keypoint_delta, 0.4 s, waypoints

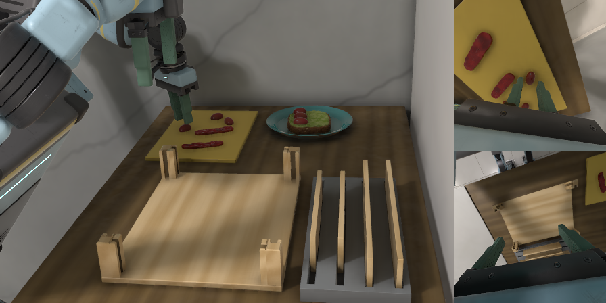R -123 264 969, 0 100 0, 22 0 98, 110. L -135 513 1427, 9 99 6, -61 1 79, 28. Base. Camera 557, -2 39 92, 100 6 0

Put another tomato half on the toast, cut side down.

R500500500 L501517501500499499500500499
